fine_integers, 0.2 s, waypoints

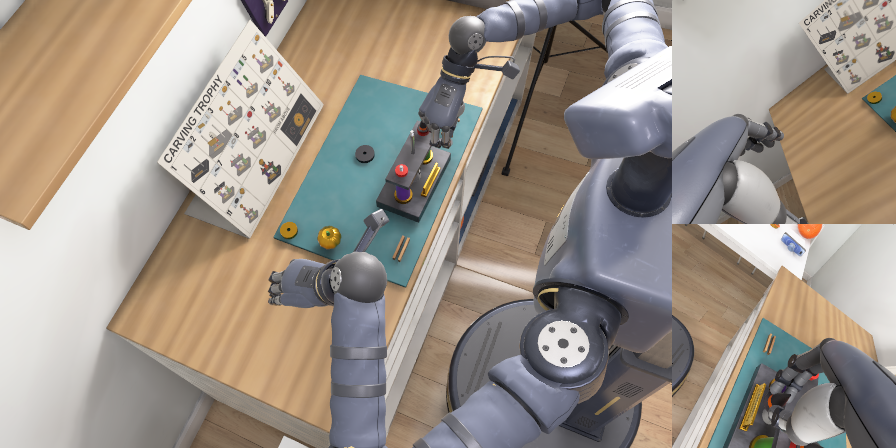R 392 -230 994, 0 -1 -100, 13 99 -1, 9, tips 15 36 124, 24 60 125, 6 59 124, -10 42 56, -22 42 51. L 448 241 1162, 0 0 -100, -100 -1 0, 96, tips 15 12 123, 21 -106 124, 4 -106 125, -13 -107 122, -28 -104 102. Base. Camera 152 502 2114, 30 -36 -88, -90 -41 -13
39175,-23025,99402,2105,31339,-85,867,1473,3559,12379,2411,5985,12513,650,5867,12447,-1041,4249,5564,-2185,4151,5082,44850,24072,116211,22272,-22143,6,9600,1511,1199,12309,2108,-10567,12423,399,-10621,12529,-1252,-10688,12155,-2814,-10439,10221,0,0,0

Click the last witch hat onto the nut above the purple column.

41719,-18587,100990,3743,31190,-85,0,1521,4432,12142,2312,5493,12367,632,5480,12281,-1065,4277,5533,-2141,4147,5078,44892,24102,116178,22266,-22137,3,9600,1511,1198,12309,2108,-10567,12423,399,-10621,12529,-1252,-10688,12155,-2814,-10439,10221,6,0,5
